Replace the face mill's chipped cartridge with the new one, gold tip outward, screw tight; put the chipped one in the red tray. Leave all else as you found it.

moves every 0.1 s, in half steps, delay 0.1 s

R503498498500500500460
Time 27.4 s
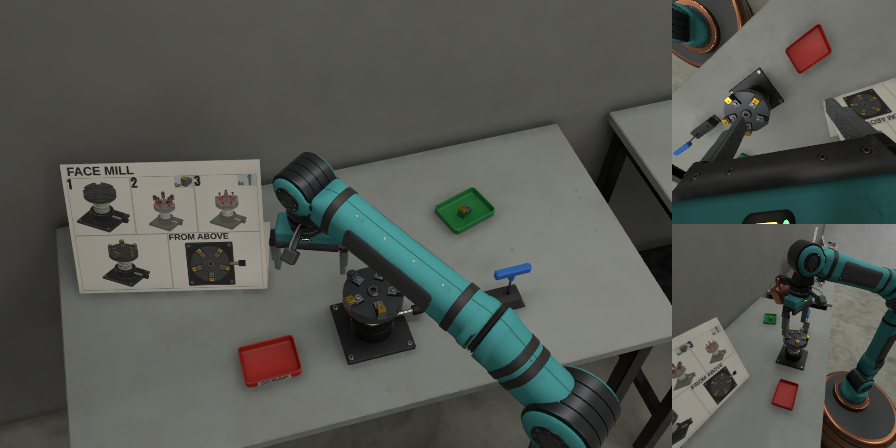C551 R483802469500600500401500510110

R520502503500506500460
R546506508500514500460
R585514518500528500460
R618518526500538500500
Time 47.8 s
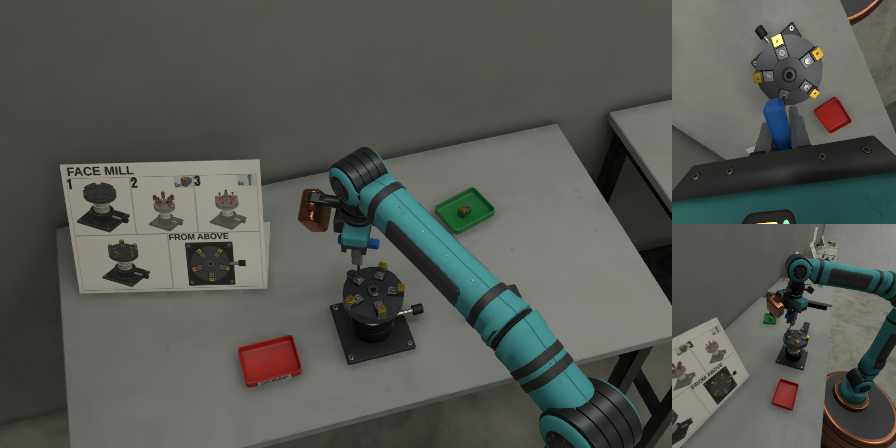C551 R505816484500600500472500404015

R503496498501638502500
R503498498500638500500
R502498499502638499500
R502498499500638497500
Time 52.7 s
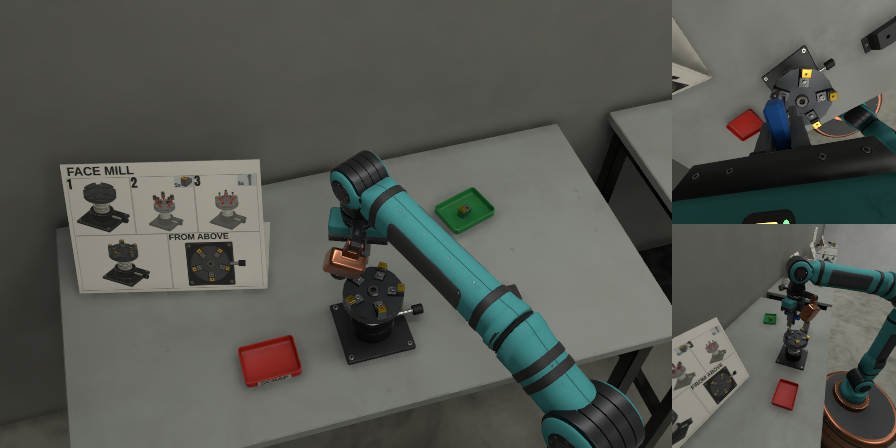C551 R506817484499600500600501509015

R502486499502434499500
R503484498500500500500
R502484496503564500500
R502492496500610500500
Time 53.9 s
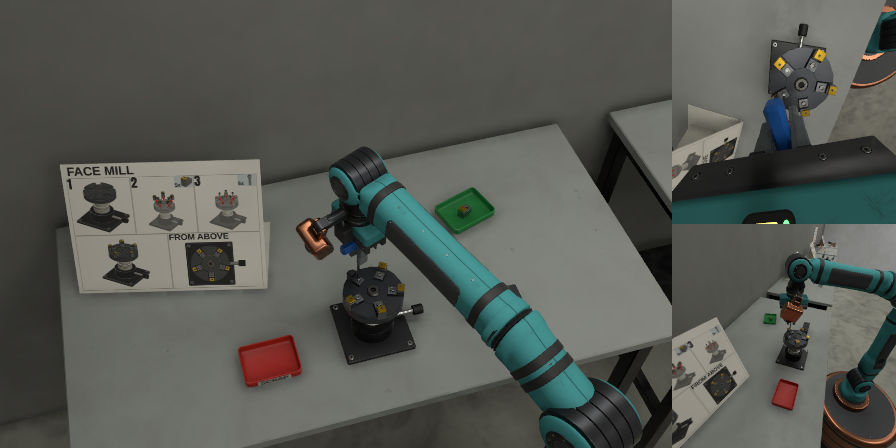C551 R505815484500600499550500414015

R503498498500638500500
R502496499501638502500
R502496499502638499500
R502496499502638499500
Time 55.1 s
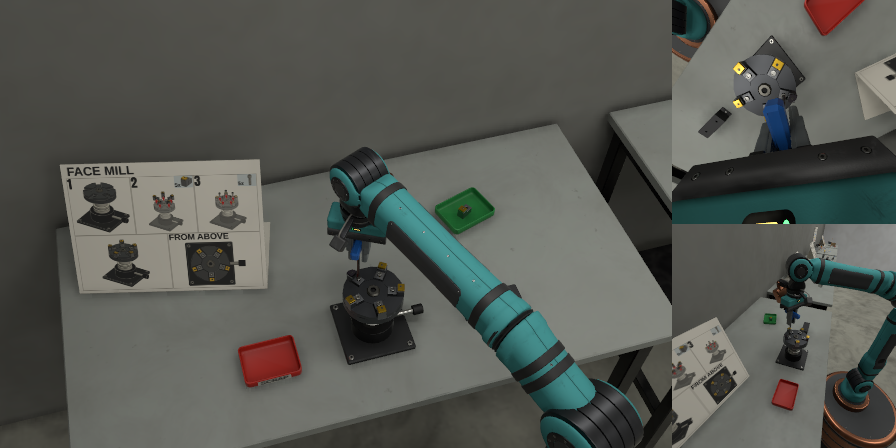C551 R506815484500600501405500532015

R503498498500638500500
R503496498500638500500
R503496498500638500500
R500496497500624500500
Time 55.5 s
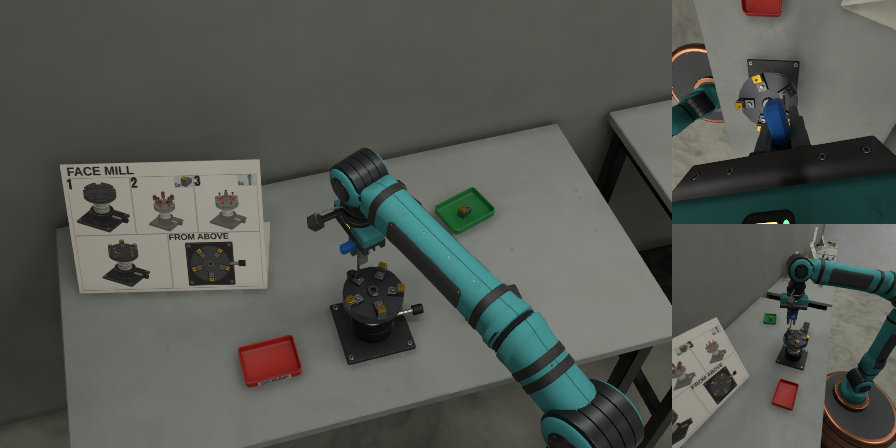C551 R506815484500600501458499591015

R500498497500584500500
hold
hold
R503498498498502501500
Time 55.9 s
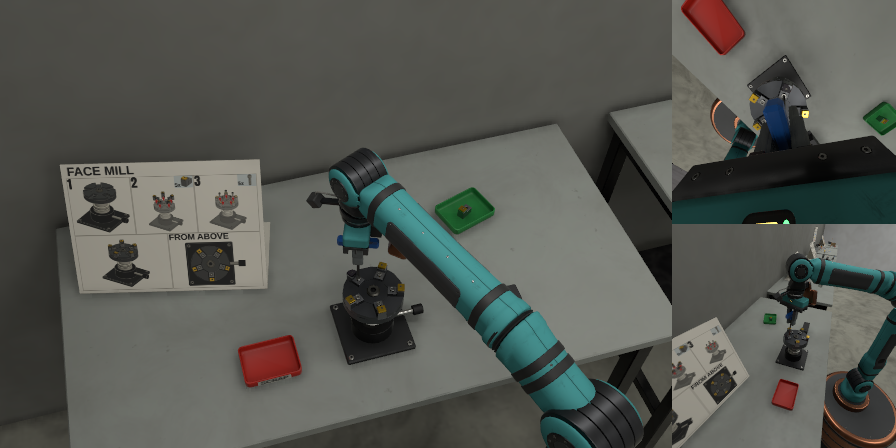C551 R506815484501600501513499599015

hold
hold
R502504499
R502512499500494500500
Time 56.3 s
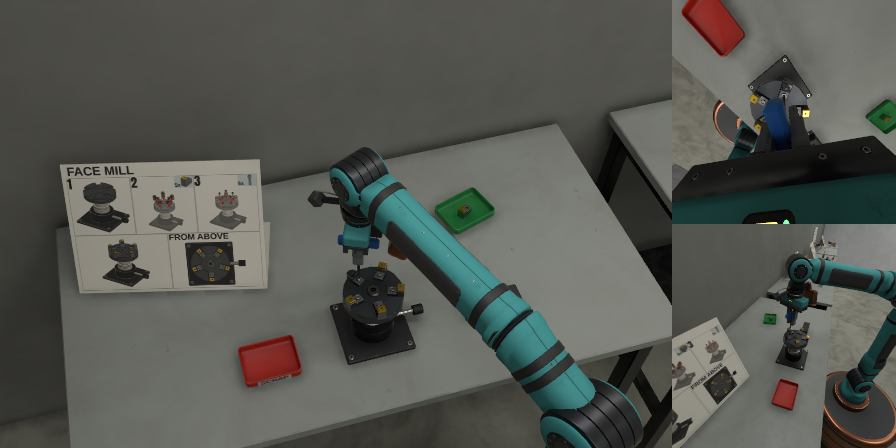C551 R506815484500600500514500599015

R502512499500456500500
R503506498500412500500
R503500498501378502500
R502500499501366502500
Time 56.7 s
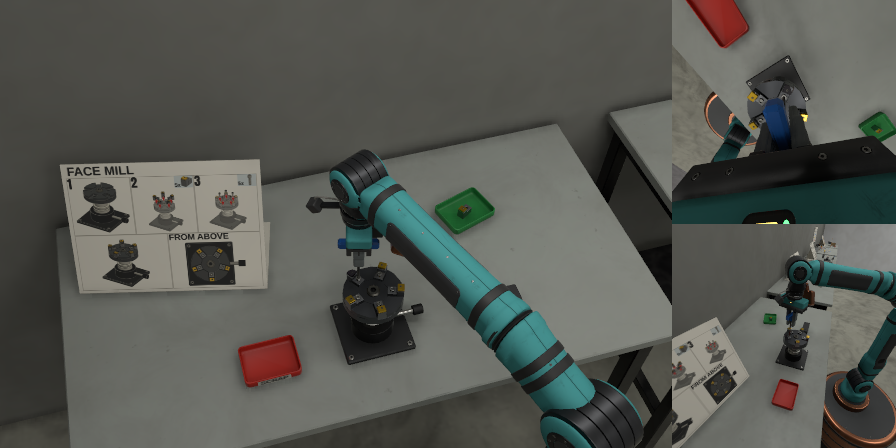C551 R506817484500600500485500599015

R500500497500362500500
R500500497502362499500
R500500497500362500500
R502500496501362502500
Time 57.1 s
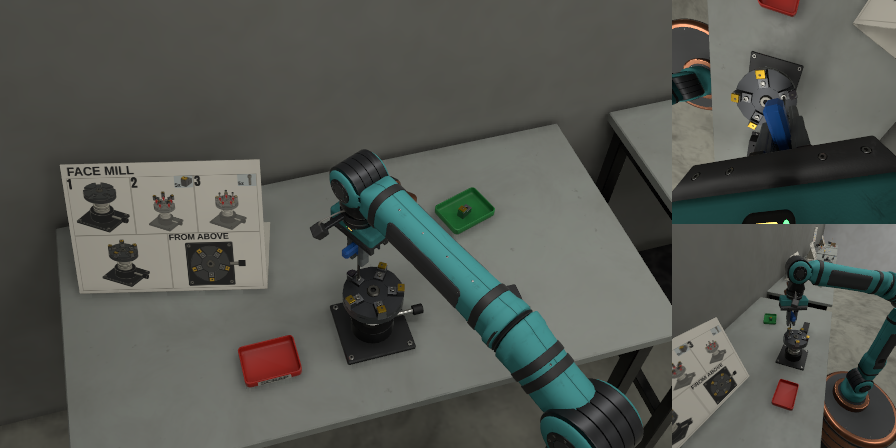C551 R506817484501600500425501566015

R503500498500360503500
R503500498500360503500
R502500499498360501500
R500500497500362500500
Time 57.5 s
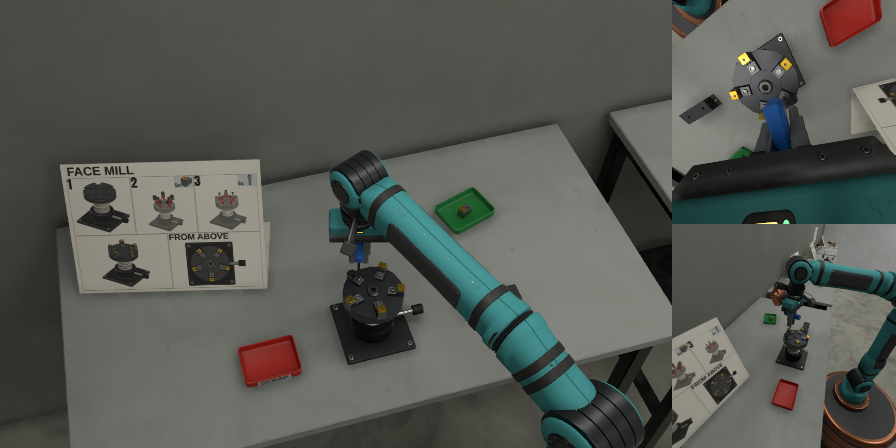C551 R506817484500600500400500491015

R502500496500362500500
R502500496501362502500
R502500496498362501500
R502498496498362501500
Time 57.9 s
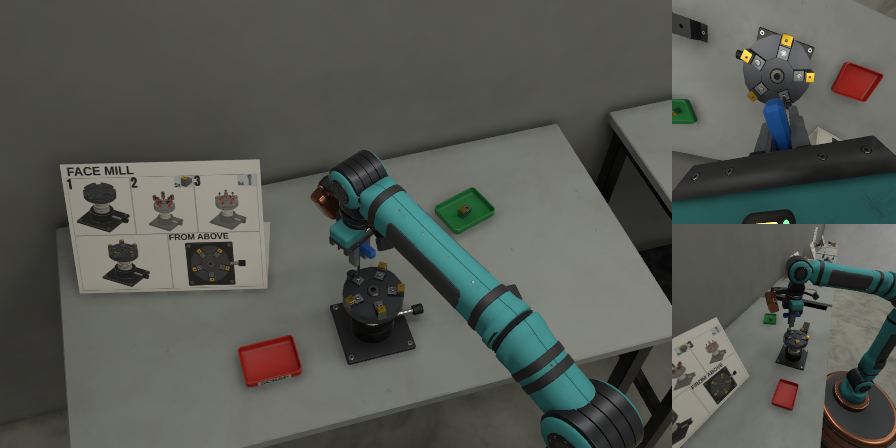C551 R506817484500600500438500422015

R503498498497360500500
R503498498498360501500
R503498498500362500500
R502498496500362500500
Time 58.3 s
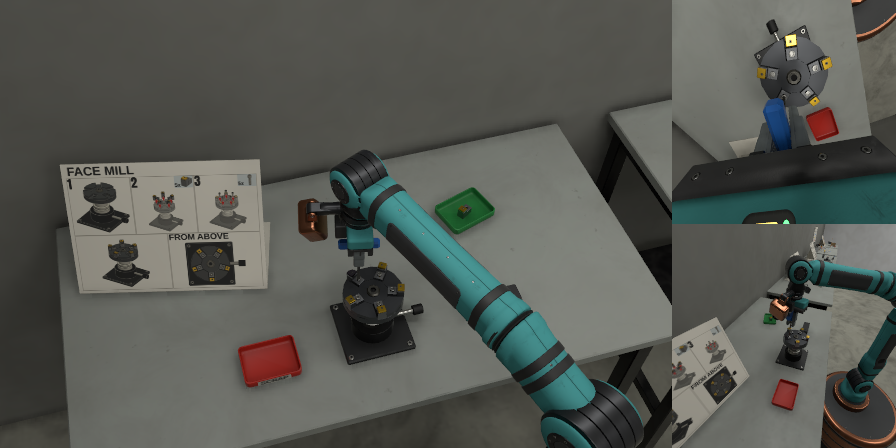C551 R506817484500600500514500401015

R502498496500362500500
R503498498499362498500
R503498498499362498500
R503498498499362498500
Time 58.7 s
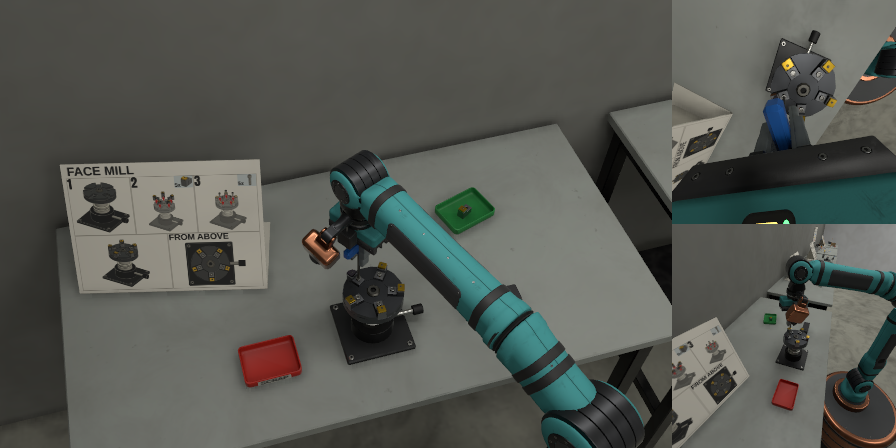C551 R506817484500600500582500442015

R503498498500362500500
R503498498500362500500
R503494498500390500500
R502486499500434497500
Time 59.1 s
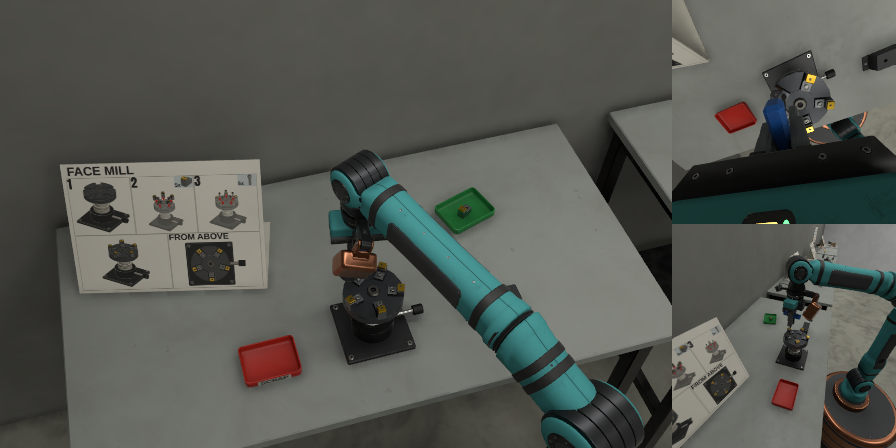C551 R506817484499600500598501519015

R502482499500502497500
R502484496502566499500
R502492496500612500500
R502496496500632500500
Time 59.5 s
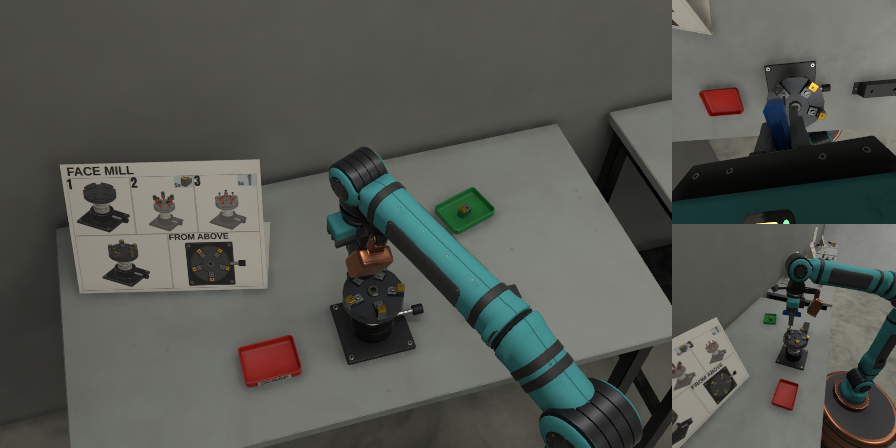C551 R506815484501600500594499533015

R502498499500636500500
R502498499500636500500
R502498499501636502500
R503496498501638502500
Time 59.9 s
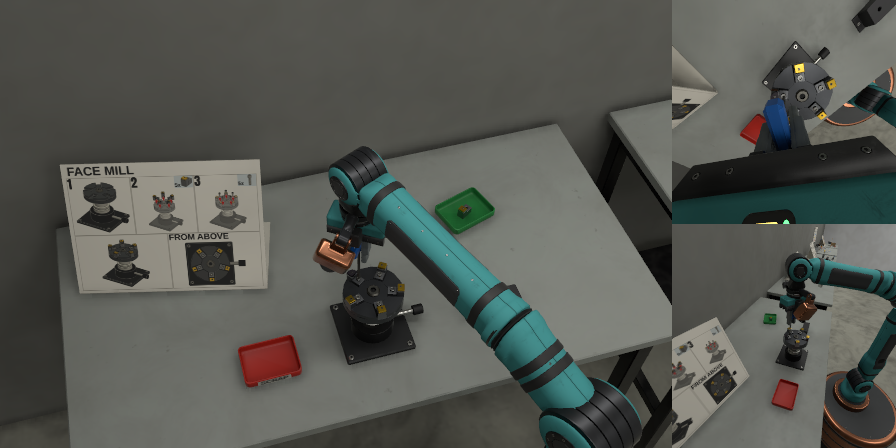C551 R506815484501600499590499457015

R502496496501638502500
R502496496500638500500
R500498497500638500500
R502498499502638499500
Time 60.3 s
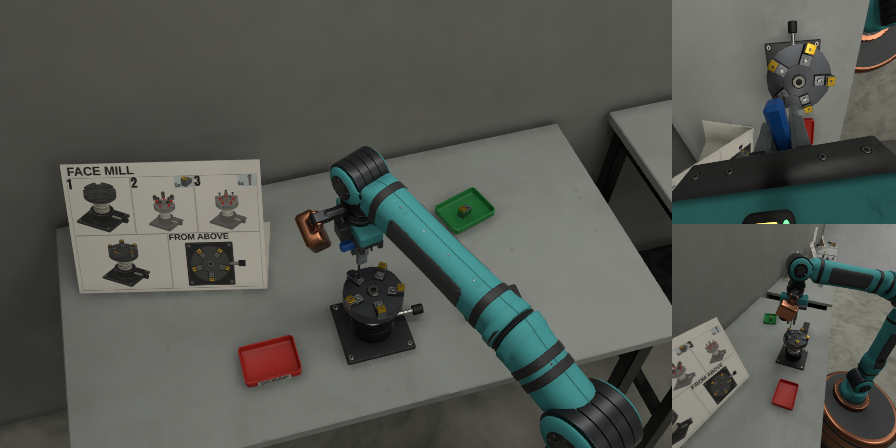C551 R506815484500600499532500405015

R502498499502638499500
R503496498502638499500
R502496499500638500500
R502498499500638500500
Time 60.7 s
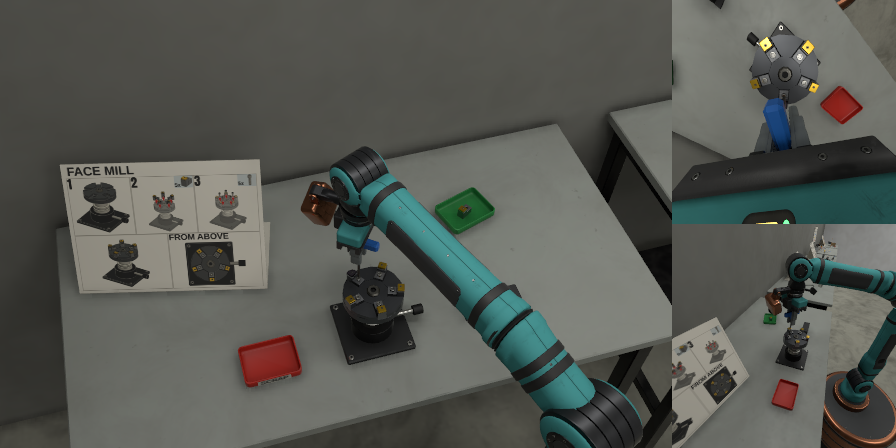C551 R506815484500600500453500412015

R502498499500638500500
R502498496502638499500
R502496496502638499500
R502496496502636499500
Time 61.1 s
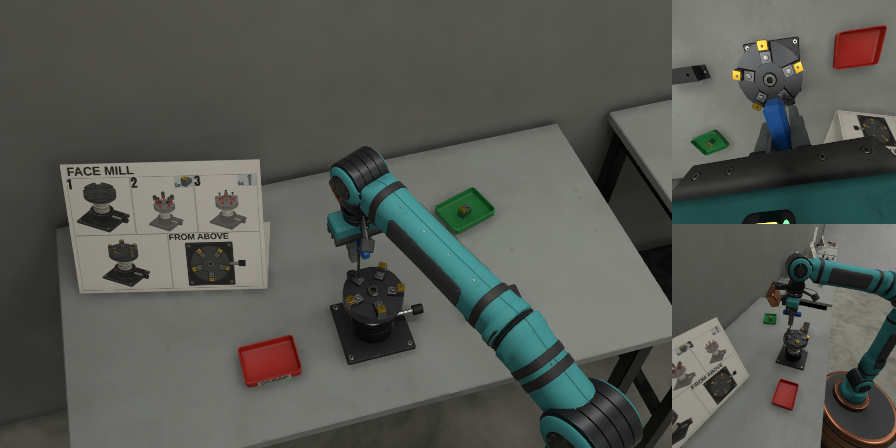C551 R506815484499600500404499473015

R502498499500636500500
R502498499500638500500
R503498498500638500500
R503496498500638500500
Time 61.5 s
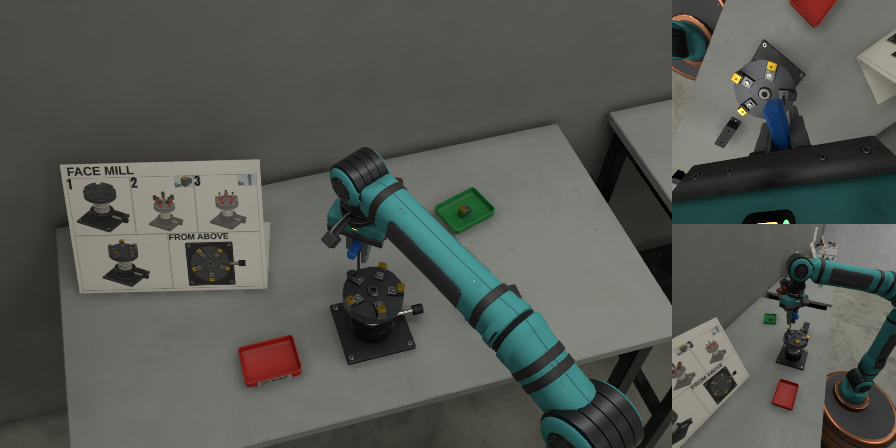C551 R506815484500600500414500551015

R503496498500638500500
R502496499499638498500
R500498497499624498500
R500498497500584500500
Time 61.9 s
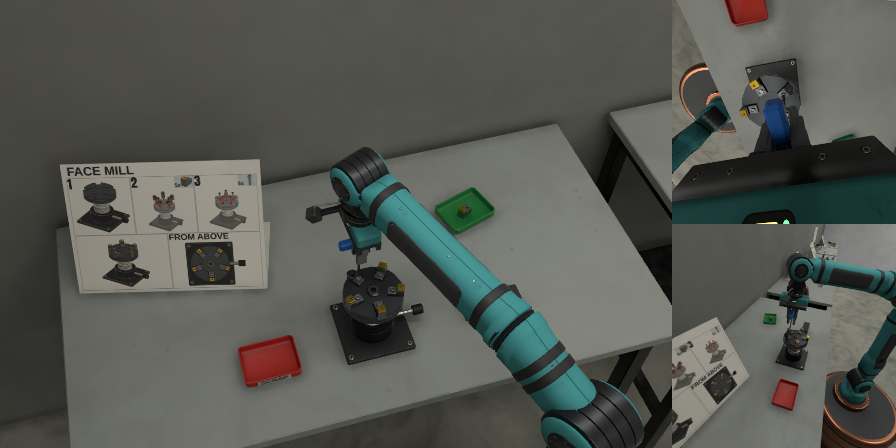C551 R506815484500600501477499597015

R502498496500542500500
hold
hold
hold
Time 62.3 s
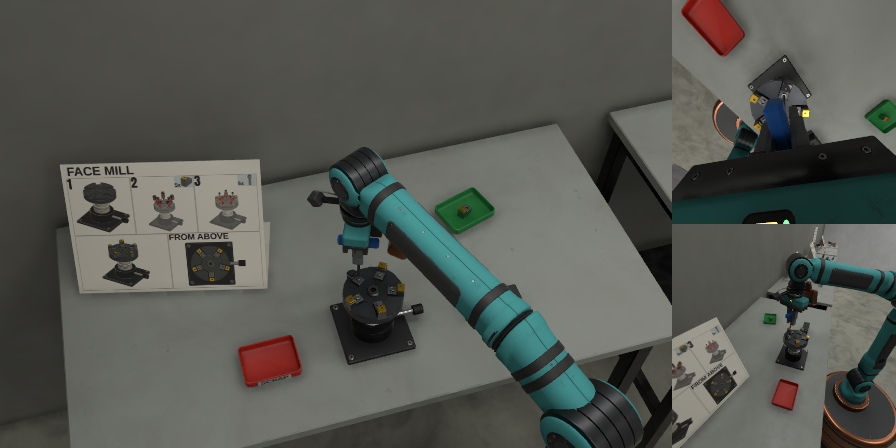C551 R506815484500600500514500599015

R502504499
R502512499500494500500
R502512499500456500500
R503506498500412500500
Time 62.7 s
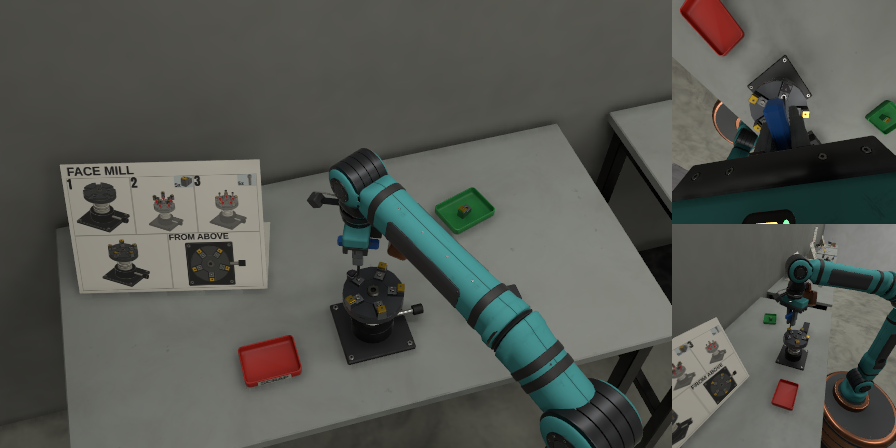C551 R506816484501600500513500599015

R503500498501378502500
R503500498501366502500
R502500499500362500500
R500500497500362500500
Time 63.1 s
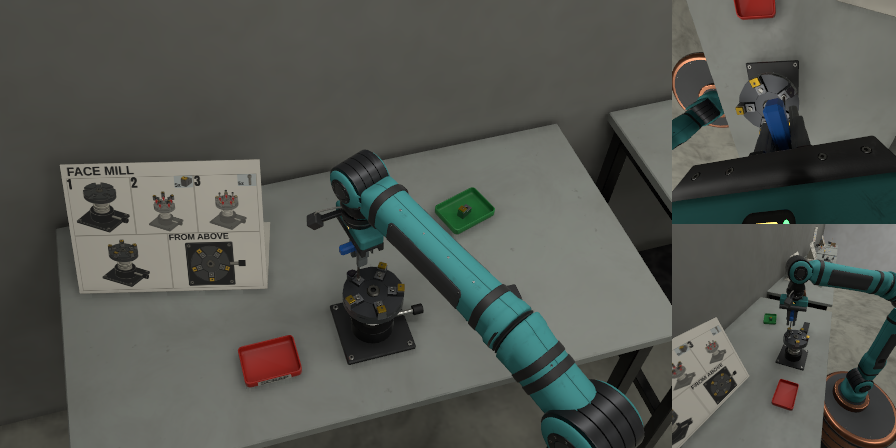C551 R506817484500600500448500585015

R500500497500362500500
R500500497501362502500
R502500496501362502500
R502500496500362500500
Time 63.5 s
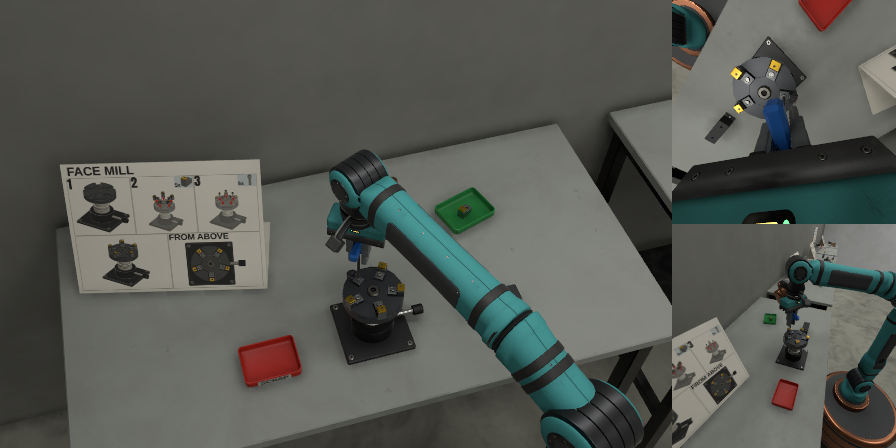C551 R506817484500600500402500521015

R502500496500362500500
R502500499498362501500
R503500498498360501500
R503500498498360501500
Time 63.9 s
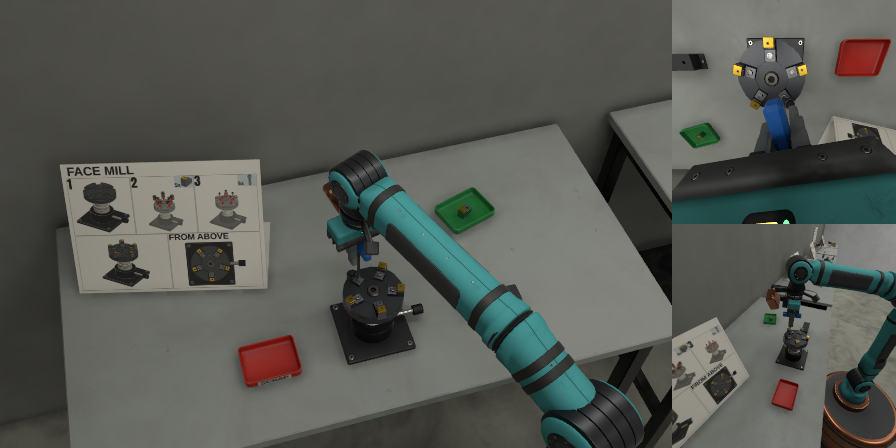C551 R506817484500600500423500436015

R502500496500362500500
R502500496500362500500
R502500496500362500500
R503498498498362501500
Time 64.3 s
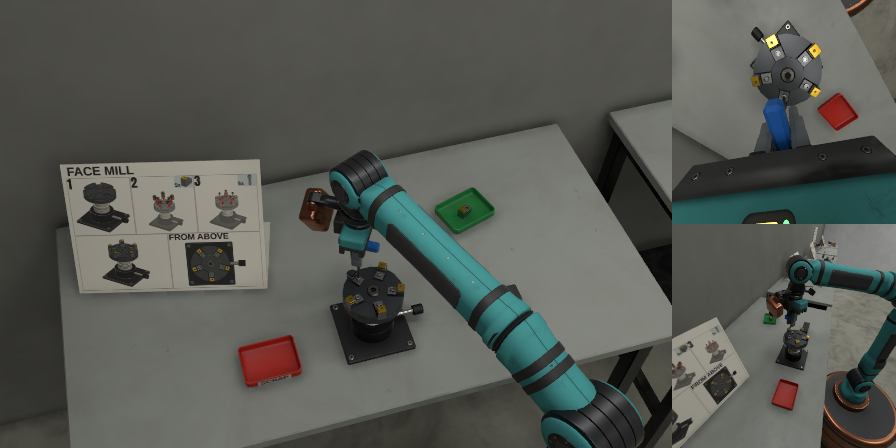C551 R505817484500600501483501401015

R503498498497362500500
R503498498497362500500
R503498498499362498500
R503498498500362500500
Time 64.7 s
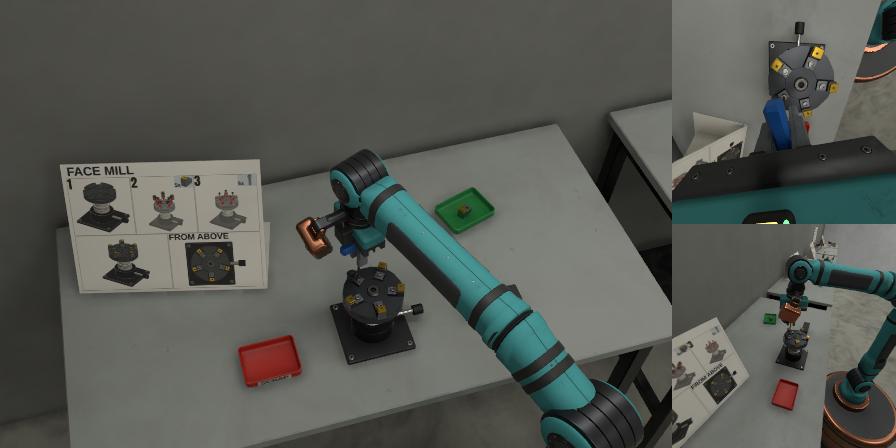C551 R506817484500600500560500420015

R503498498500362500500
R503498498500362500500
R502498499500362500500
R502498499502362499500
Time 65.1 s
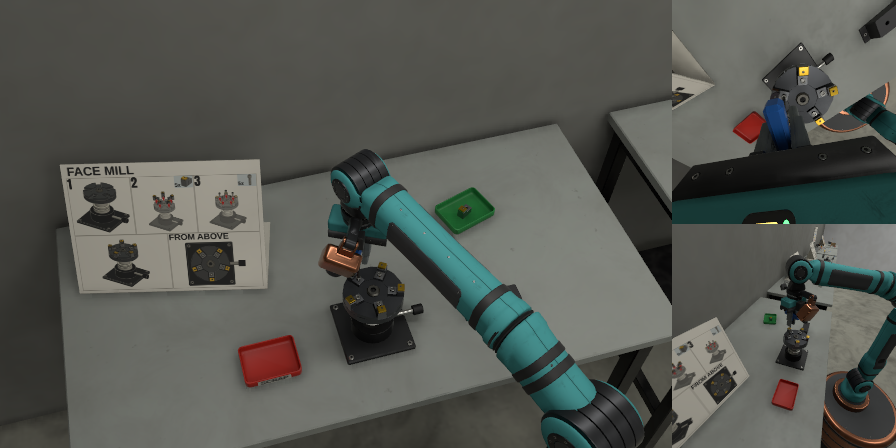C551 R506817484499600500599501488015

R502494499502390499500
R502486499502434499500
R503482498502502499500
R502484496502564499500
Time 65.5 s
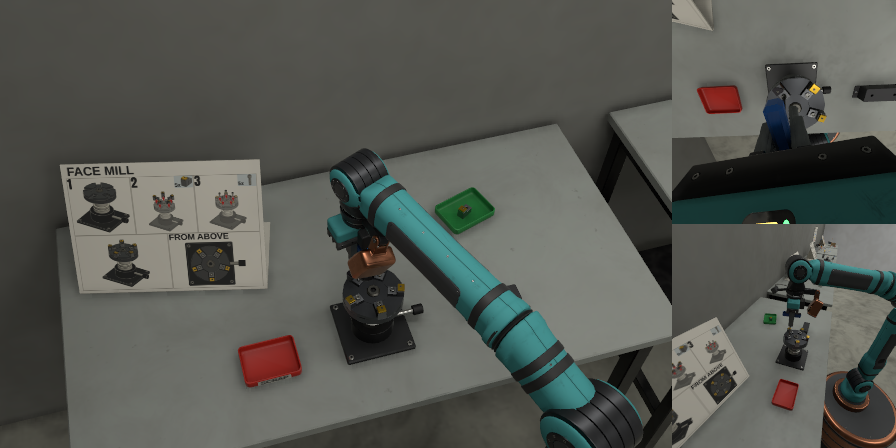C551 R506816484500600499589500545015

R502492496500610500500
R500496497500632500500
R502498499500636500500
R502498499500638500500
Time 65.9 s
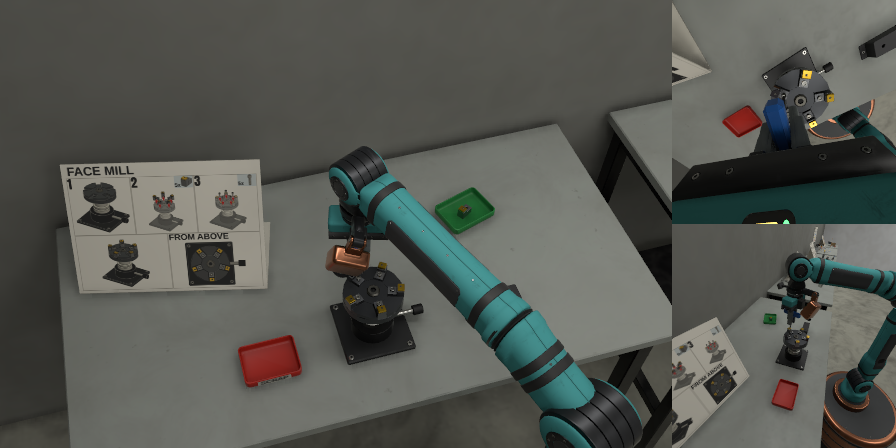C551 R506815484501600500599499486015

R502498496501638502500
R502496496501638502500
R502496496501638502500
R502496499500638500500
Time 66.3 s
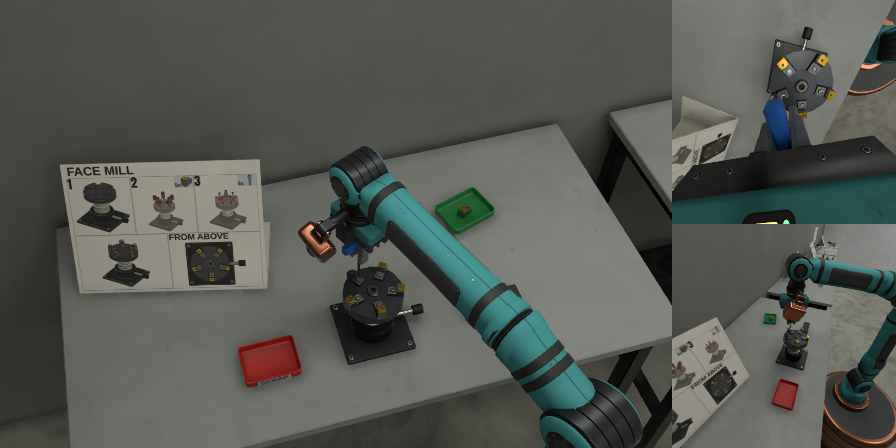C551 R506815484500600500558500419015

R502498499500638500500
R502498499500636500500
R503498498502636499500
R503496498502638499500
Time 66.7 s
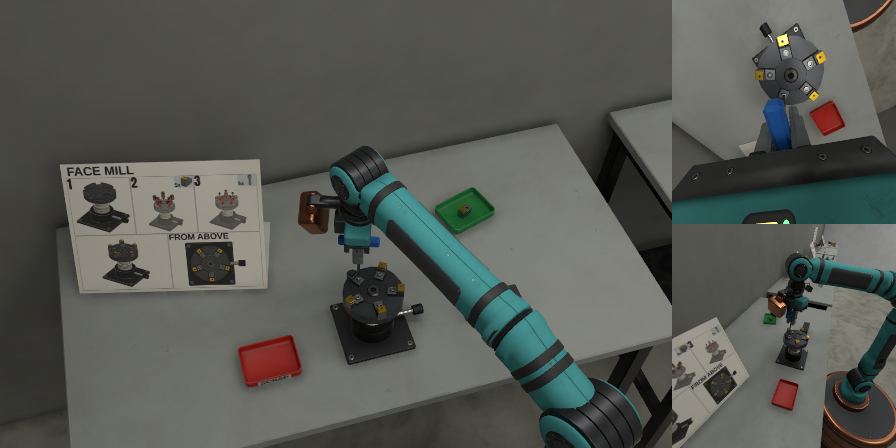C551 R506815484500600499482499402015

R502496499502638499500
R500496497500638500500
R500498497500638500500
R503498498500638500500
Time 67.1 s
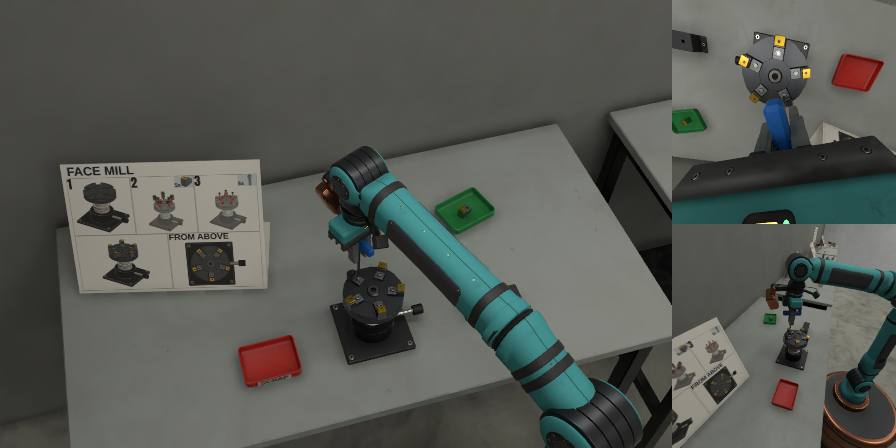C551 R505815484500600500411499454015

R503498498502638499500
R503496498502638499500
R500496497502638499500
R502496499500638500500
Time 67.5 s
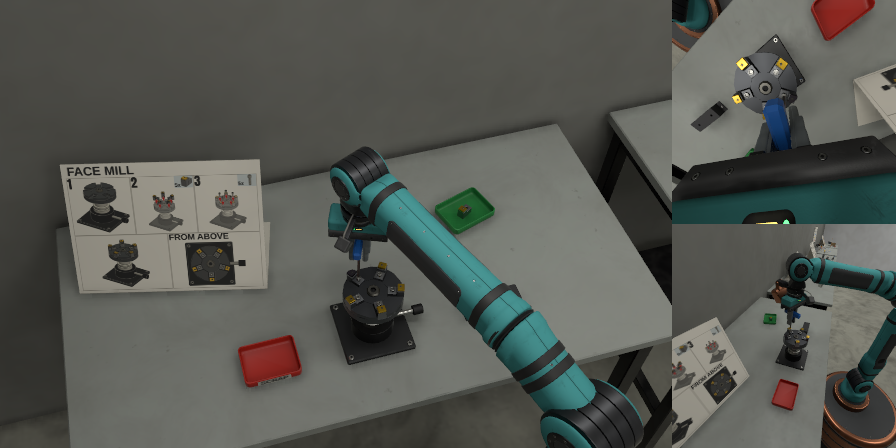C551 R506815484500600501406500533015

R503498498500638500500
R503498498500638500500
R502498496500638500500
R500496497500638500500
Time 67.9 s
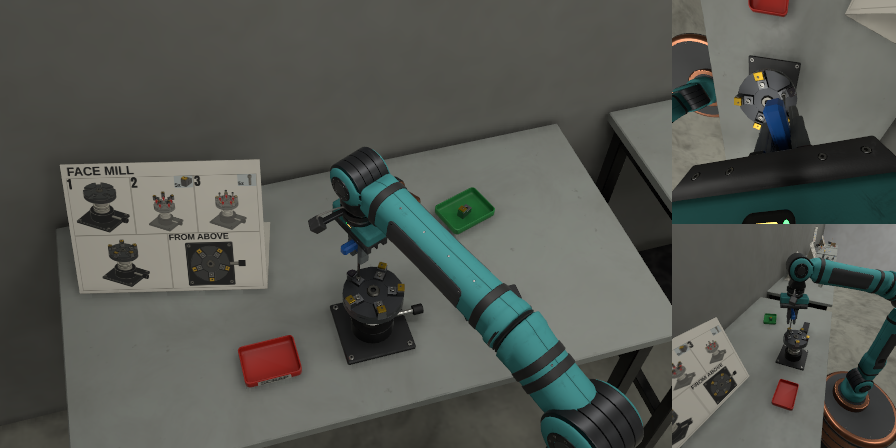C551 R506815484500600501459499591015

R502498499500624500500
R502498499500584500500
R503498498
hold
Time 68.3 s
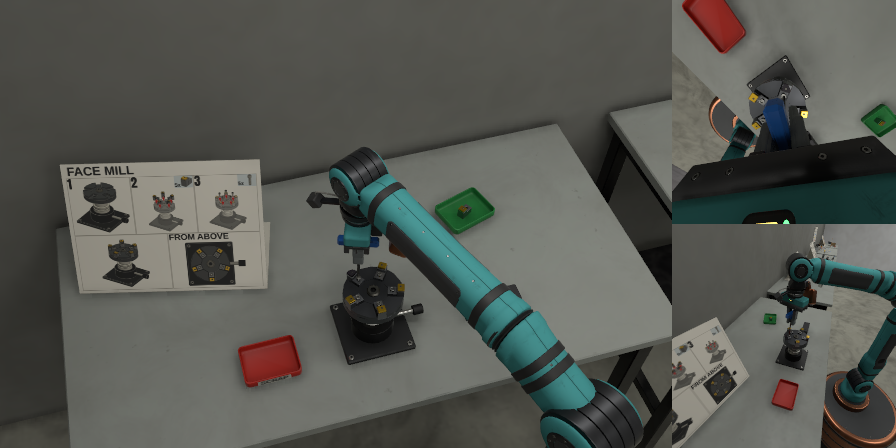C551 R506815484500600501512499599015

R503496498500502500500
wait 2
R500504497
R502512496
R502512496500468500500
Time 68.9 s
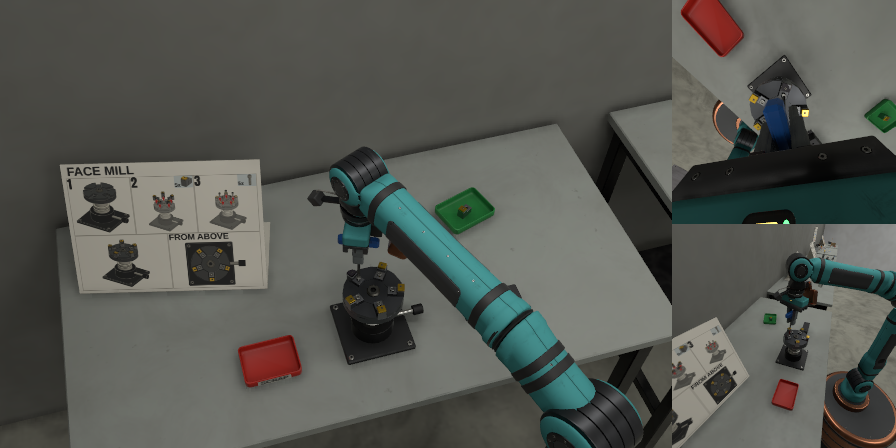C551 R506815484500600500515499599015

R503506498498424501500
R502500499500386500500
R502500499500368500500
R500500497500364500500
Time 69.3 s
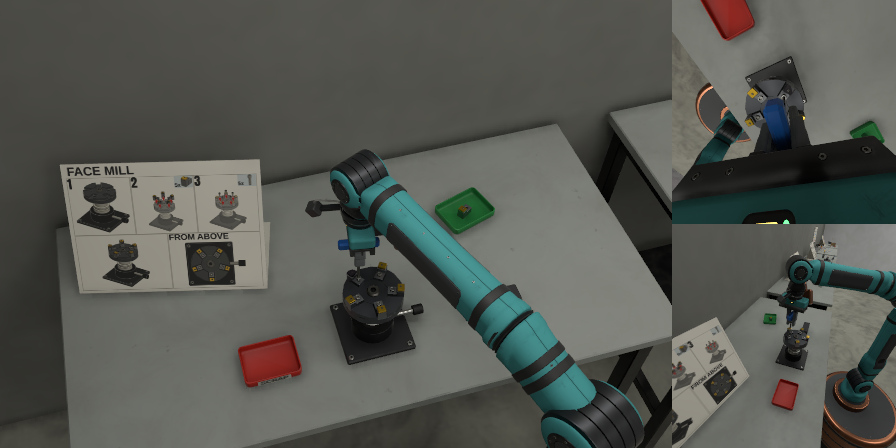C551 R506817484500600500481500598015

R500500497500362500500
R500500497500362500500
R500500497501362502500
R502500496500362503500
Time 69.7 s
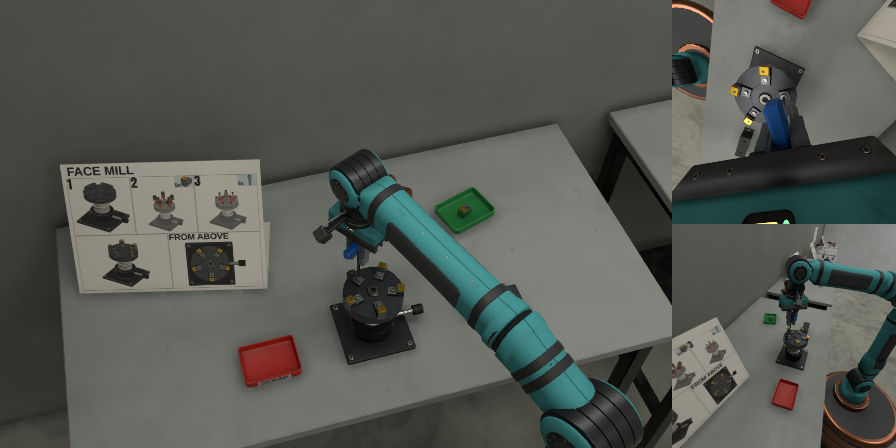C551 R506817484501600500416500555015

R502500496500362503500
R502500496498362501500
R502500496500362500500
R502498496500362500500
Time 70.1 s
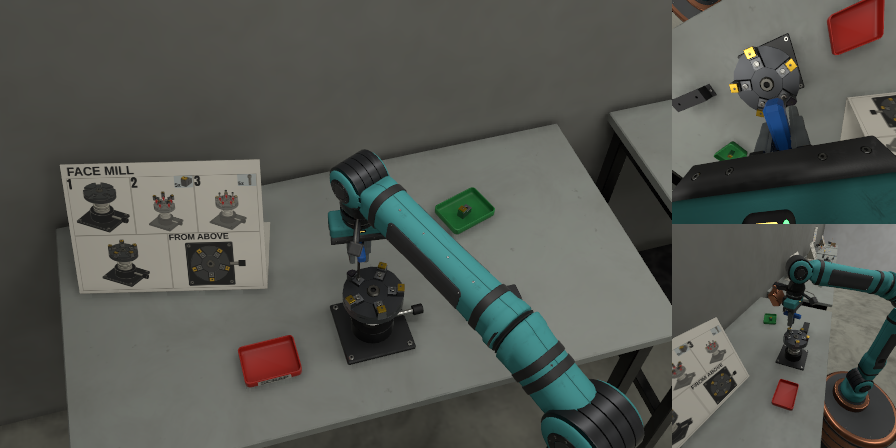C551 R506817484500600500406500467015

R502498496498362501500
R503498498498362501500
R503498498498362501500
R502498496498362501500
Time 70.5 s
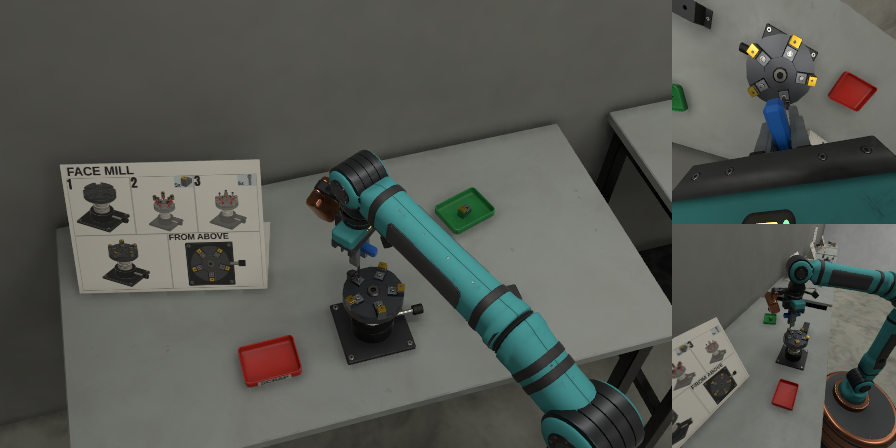C551 R506817484500600500450500414015

R502498496500362500500
R502498496499362498500
R503498498499362498500
R503498498497362500500
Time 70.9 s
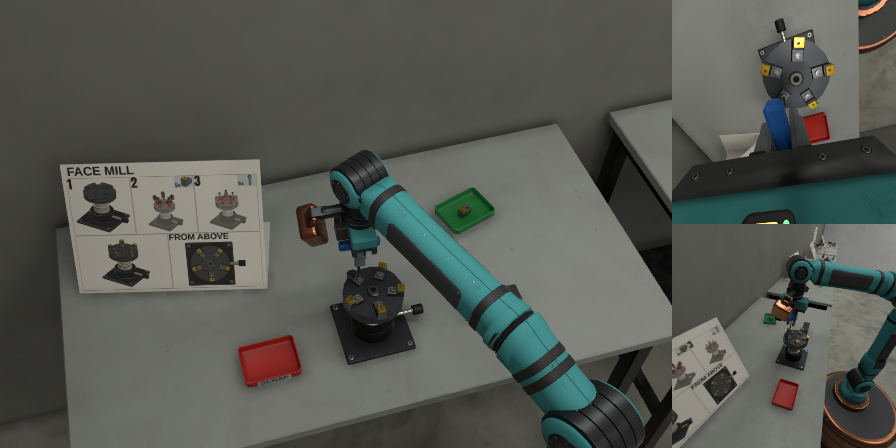C551 R506817484500600501528501404015

R503498498497362500500
R503498498499362498500
R503498498500362500500
R503498498500362500500
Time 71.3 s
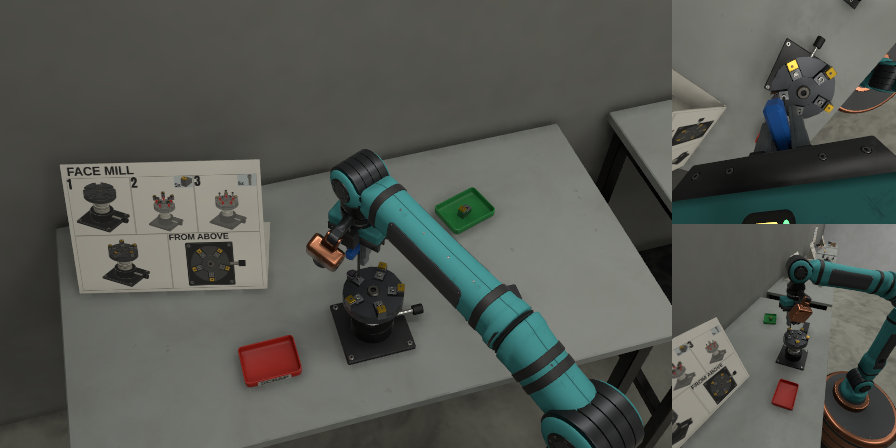C551 R506817484500600500589500454015

R503498498500362500500
R500496497500378497500
R500488497500420497500
R500484497499478498500
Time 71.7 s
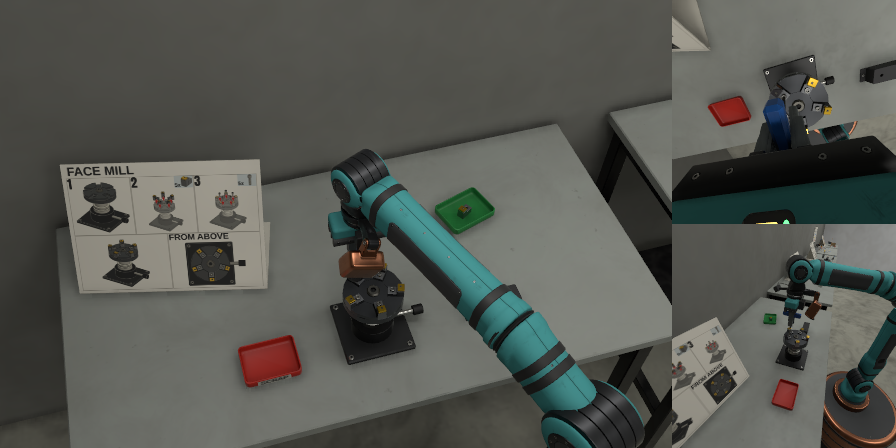C551 R506816484500600500592500538015

R503484498500548500500
R503490498500598500500
R503494498500626500500
R500496497500634500500
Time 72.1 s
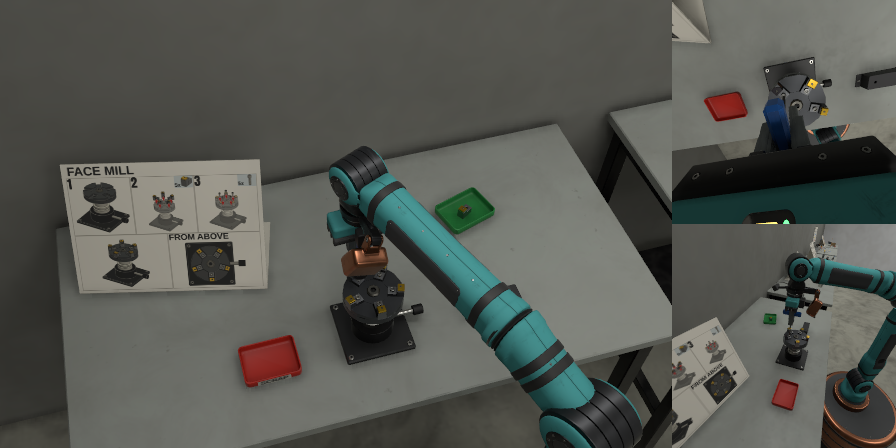C551 R506815484501600500598499522015

R502498499501636502500
R502498499501636502500
R503496498501636502500
R502496496500636500500
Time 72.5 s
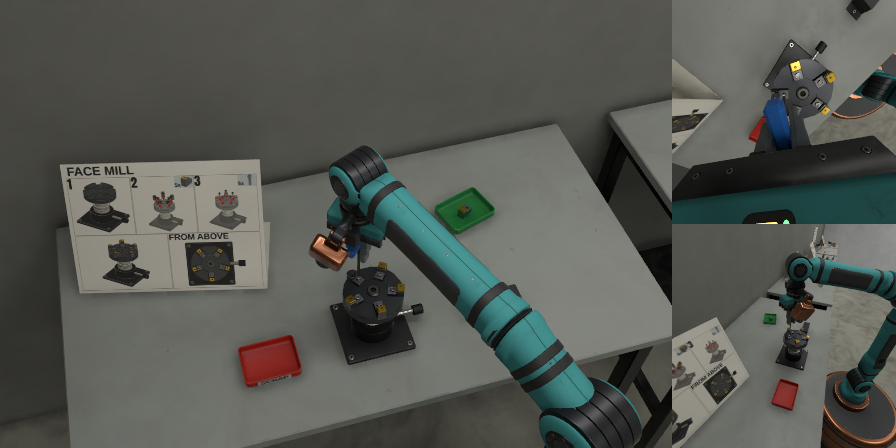C551 R506815484500600499584500446015

R502496496500636500500
R500498497502636499500
R502498499502620499500
R502498499500578500500
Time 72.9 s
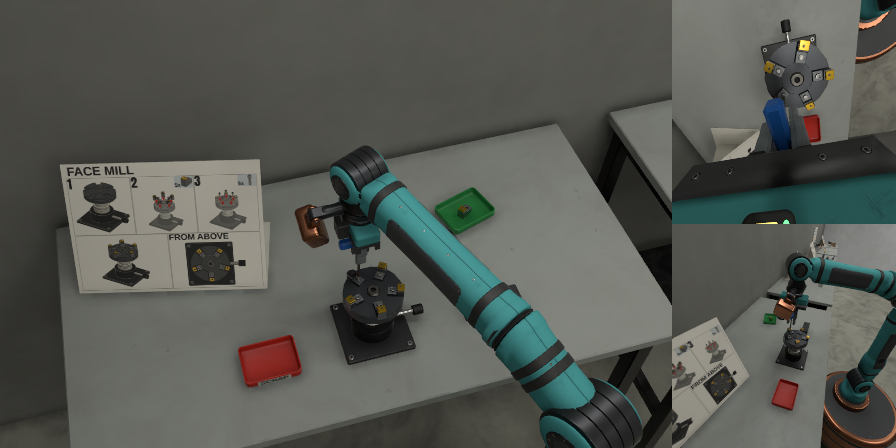C551 R506815484500600499520499402015

R503498498500538500500
hold
R502496496
hold
